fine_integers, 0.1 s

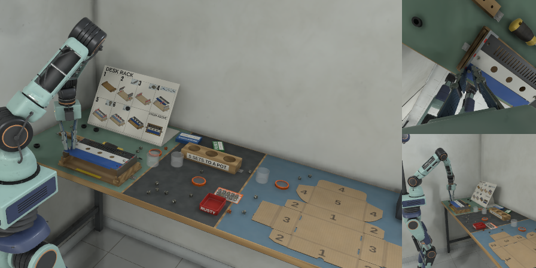R 429 126 91, 0 0 -100, 75 -66 0, 17. Base. Camera -780 -921 962, 83 33 -45, 41 -91 9
42917,12605,9051,28581,12969,-29,1663,0,0,0

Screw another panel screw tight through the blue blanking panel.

42923,12616,9056,29017,11964,-31,0,4,-8,0
